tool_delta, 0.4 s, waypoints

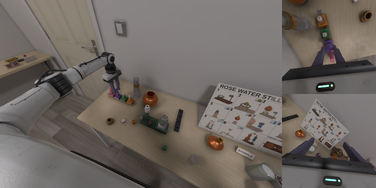R 573 285 -2, 27 55 79, 91 -41 -2, 128. L -194 508 540, 0 100 0, -55 0 -83, 36. Base. Head 20 46. Camera 1342, 0 72 70, 100 0 0

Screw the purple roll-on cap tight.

R500500500 L500500500500500482479 B500500500
